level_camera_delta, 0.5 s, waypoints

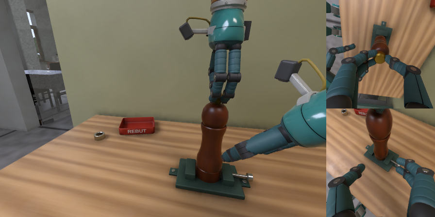R 148 151 222, -28 75 60, 90 0 43, 71, tips 0 -45 146, 12 43 147, -12 43 147. L 112 74 306, -1 100 0, 6 0 100, 16, tips 0 17 144, 12 -16 146, -12 -16 146. Base. Head 20 19. Camera 293, 0 33 94, 100 0 0

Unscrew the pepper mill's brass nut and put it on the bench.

R500500500500500500501t500500500i500500500m500500500 L498499499500379500485t500470483i500523489m500525489 B500500500
